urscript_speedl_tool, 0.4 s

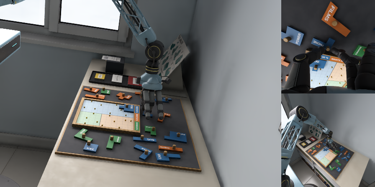R 128 657 1376, 2 100 -7, 27 -8 -96, 20, tips 0 -23 176, 30 122 159, 0 20 178, -30 122 159. Base. Camera 706, 6 39 92, 99 -15 0

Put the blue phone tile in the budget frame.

speedl(in_tool([0.001, -0.001, 0.012, 0.00, 0.00, 0.00]), a=5)
rq_move(255)
set_thumb([0.000, 0.016, 0.000])
set_index([0.000, -0.003, 0.003])
set_middle([0.000, -0.016, 0.000])
set_ring([0.000, -0.003, 0.003])
set_base([0.000, 0.000, 0.000])
